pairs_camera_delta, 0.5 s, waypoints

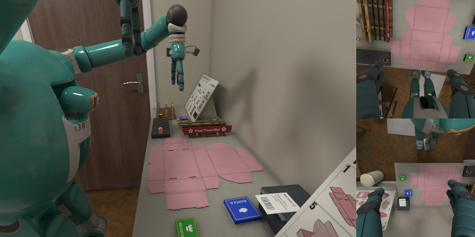R -106 -160 422, 2 94 33, -14 -32 94, 126, tips 0 -75 146, 12 74 147, -12 74 147. L 1 -136 719, 2 94 33, 14 33 -94, 126, tips 0 75 145, 12 -74 147, -12 -74 147. Base. Camera 425, -2 -94 -33

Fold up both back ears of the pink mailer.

R: position x=+0 y=+0 z=-1 | L: position x=+0 y=+0 z=-1 | base forward=-14 left=+50 turn_left=-2.5
